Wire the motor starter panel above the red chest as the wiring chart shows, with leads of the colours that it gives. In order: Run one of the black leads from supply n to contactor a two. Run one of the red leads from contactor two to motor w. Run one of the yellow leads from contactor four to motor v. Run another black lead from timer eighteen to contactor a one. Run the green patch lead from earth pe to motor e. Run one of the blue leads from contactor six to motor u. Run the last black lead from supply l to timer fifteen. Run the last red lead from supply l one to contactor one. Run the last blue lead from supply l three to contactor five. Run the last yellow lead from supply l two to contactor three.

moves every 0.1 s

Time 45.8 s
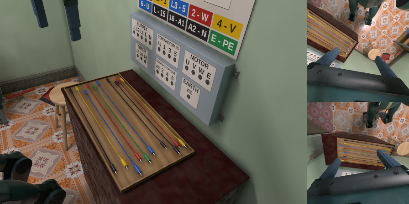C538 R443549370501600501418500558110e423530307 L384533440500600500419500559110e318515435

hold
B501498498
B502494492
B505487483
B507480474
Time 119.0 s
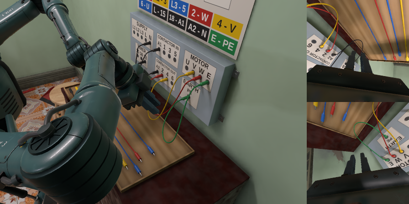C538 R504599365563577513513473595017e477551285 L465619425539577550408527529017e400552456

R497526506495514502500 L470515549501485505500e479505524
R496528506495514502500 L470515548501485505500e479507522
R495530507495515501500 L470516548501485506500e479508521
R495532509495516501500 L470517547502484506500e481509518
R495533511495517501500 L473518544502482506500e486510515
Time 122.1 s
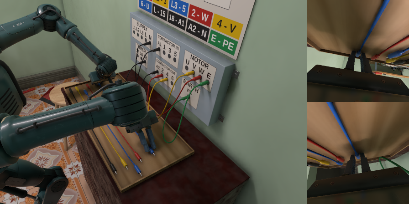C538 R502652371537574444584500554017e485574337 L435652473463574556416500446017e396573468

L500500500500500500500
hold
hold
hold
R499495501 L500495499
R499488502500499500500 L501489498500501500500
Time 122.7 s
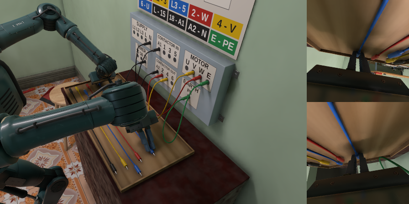C538 R502652371537574444584500554011e485574337 L435652473464574556416500446011e396572468

R497477504501496500500 L502478496500504498500
R496469505502492500500 L503468494499508497500
R495461506504488499500 L504460492499512496500
R495457506505485499500 L505457491499515495500e480470503
R497458506506483499500 L507459490499517495500e480472502
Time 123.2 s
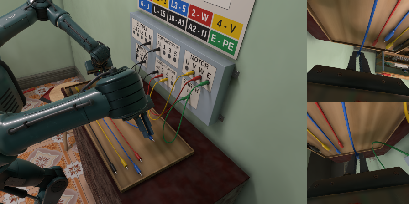C538 R499635374546576455574495568011e484562331 L437635470478577560408504461011e389561470

R499461505506483498500 L509464489499518495500e482477501
R502465504505483498500 L513471486498518494500
R503468504505482499500 L517477483498518494500
R504471504506482499500 L521482479498517494500
R505472506506482499500 L525486475499518494500
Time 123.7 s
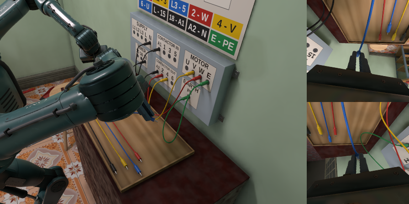C538 R500617376559578481548485586011e482552316 L444621462506579561401514492011e383553469

R505473508506483499500 L529488469499518494500e509493491
R504472510506483498500 L532489466499518494500e513493488
R504472512506482498500 L535489462498518494500e516495487
R503473514506482499500 L537489460498518494500e518497486
R502475516506482499500 L537490458498518494500e519498485
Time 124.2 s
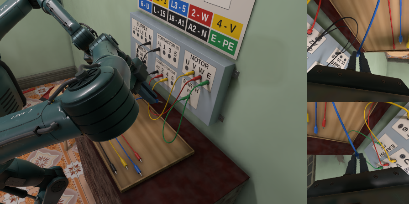C538 R502602382563577509518475595011e481549304 L461615444533578553406524523011e390550464

R501477516506482498500 L537491458498518494500e519500485
R500481517506482498500 L537493458498518494500e519502485
R500485517506482499500 L536496460498518494500e518504486
R501490518506482499500 L535500463499518493500
R502495518506482499500 L534504467499518493500
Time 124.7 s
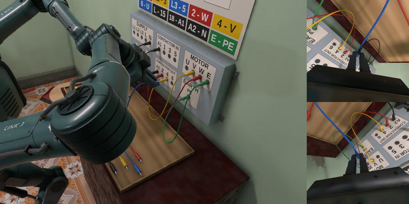C538 R502593389558574534490466593011e480551296 L479612425553575538419533548011e400552456

R506499520506482499500 L534510474498518494500
R510500521506482499500 L534513483498518494500
R516501522506483498500e504512496 L533515493498518494500e505518504
R520501521506484498500 L532514502499517494500
R524501520504487499500 L531511510499513495500
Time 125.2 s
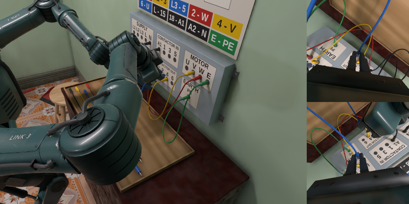C538 R508592401544567559458457580011e483557293 L498618416571569514444543571011e405561456

R527500519503491499500 L530508516499509497500
R527500518502495499500 L527504518499505498500
R525500515 L524502516500502499500e506506496
R518500511 L518501511
R512500507 L512500508
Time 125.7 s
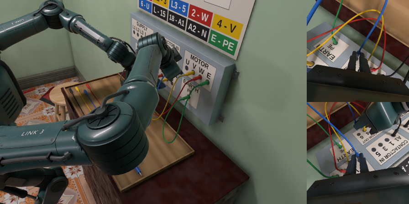C538 R520592410539565565451455575011e485560300 L512620423574566507452545575011e407566456

R506500504 L505500504
R502499502
L500500500
hold
hold
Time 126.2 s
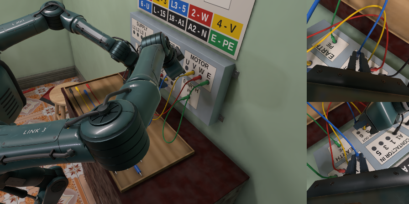C538 R522592411540565565451455575011e485561302 L513620424574566507452545575011e408567456

hold
L500500501
R502500500 L501500501
R503500501500499501500 L502499502
R503500502 L503499502
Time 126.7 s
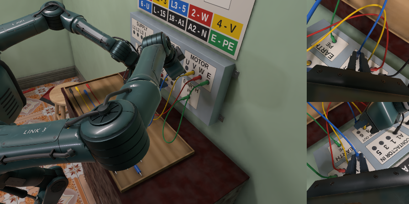C538 R523592411539565565451455574011e486561302 L513620425574566507452545575011e408567455

R504500502 L504499503
R504500502 L504500503
R504500502 L505500503
R505500503 L505500503
R505500503 L504500503
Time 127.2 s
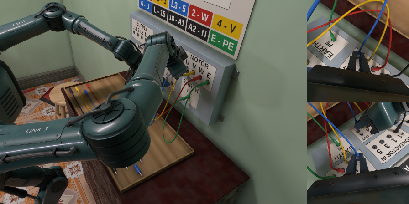C538 R525592412538565565451455574011e486561303 L516620426574566507452545575011e409568455

R505500503 L504500504
R505500502 L505500504
R506500503 L506500505
R507500503 L507500507
R508500503 L506500507
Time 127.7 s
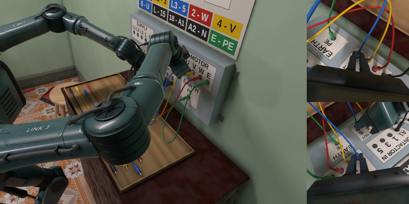C538 R526592413538566565451455574011e486562305 L517619427574567507452545575011e409569454

R508500503 L507499508
R510500504 L508499509
R511500504 L509499510
R511500505 L510499510
hold
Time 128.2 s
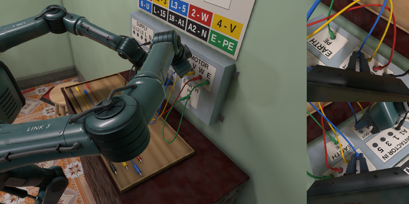C538 R527592414537566565451455574011e486562307 L518619428574567505453546575011e410570454

R506500502 L505500506
R504500501 L504500505
R502500501 L502500503e499495499
R500500500 L501500501
R499500499 L500500500
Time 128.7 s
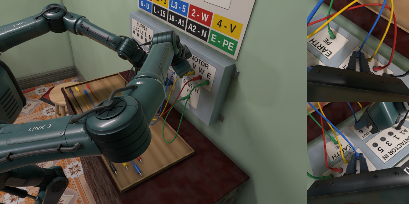C538 R528592414538565565451455574011e486562306 L518619428574567507452546575011e410569454

R498500499 L499500499
hold
hold
R499500500500500500510 L500500500500500500510
R500500500500500501506 L500500500500500500506
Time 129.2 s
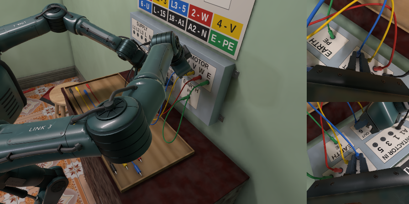C538 R528592414539565566451454574013e486562306 L518620428575566507452546575012e410568454

hold
L500500501
hold
hold
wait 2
R498497497e498495497 L497497500
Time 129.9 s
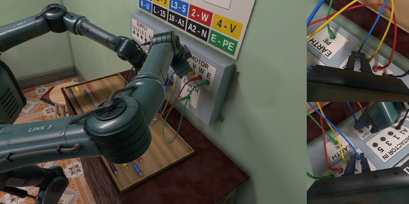C538 R528592414538565565451454574017e486562306 L518620428575566507452546575017e410568454

R494494493 L492493498
R486489486 L482489494
R478488480 L473488488
R468488476 L464489482e484482511
R459491473499501500500 L458490476500499501500e484481509
